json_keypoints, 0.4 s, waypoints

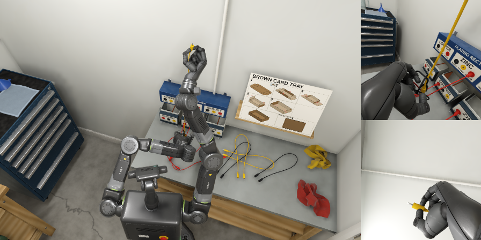R 488 -150 925, 62 44 65, 58 -82 -1, 1, tips 19 35 106, 19 56 107, 7 45 63, -10 43 56, -22 42 50. L 495 -133 262, 69 -32 -65, -42 -91 1, 14, tips 17 -26 107, 18 -67 108, 6 -43 74, -10 -40 66, -21 -39 60. Base. Camera -370 -179 1602, 59 5 -81, 7 -100 -1
{"right": {"points": [413.6, -202.5, 847.3, 482.5, -141.5, 925.1, 494.4, -158.4, 925.0], "thumb": [19.0, 35.2, 106.1], "index": [18.6, 56.4, 107.5], "middle": [6.6, 45.4, 62.9], "ring": [-10.4, 42.6, 55.9], "little": [-22.1, 41.9, 50.5]}, "left": {"points": [412.8, -94.4, 339.3, 488.3, -148.7, 261.6, 502.6, -117.9, 261.4], "thumb": [17.2, -26.5, 106.6], "index": [17.5, -67.5, 107.9], "middle": [6.2, -43.4, 74.4], "ring": [-9.7, -40.1, 65.8], "little": [-21.3, -38.9, 59.7]}, "base": [0.0, 0.0, 0.000]}

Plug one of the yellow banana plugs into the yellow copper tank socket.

{"right": {"points": [413.2, -202.8, 847.5, 482.2, -142.0, 925.2, 493.9, -158.5, 925.1], "thumb": [20.9, 50.7, 98.0], "index": [22.5, 40.7, 96.7], "middle": [6.6, 45.4, 63.0], "ring": [-10.6, 42.8, 55.8], "little": [-21.7, 41.9, 50.3]}, "left": {"points": [416.0, -95.2, 336.4, 491.6, -149.6, 258.9, 505.9, -119.0, 258.7], "thumb": [17.2, -26.3, 106.6], "middle": [6.2, -43.6, 73.8], "ring": [-9.9, -40.1, 65.2], "little": [-20.8, -39.2, 59.1]}, "base": [0.0, -0.2, 0.000]}
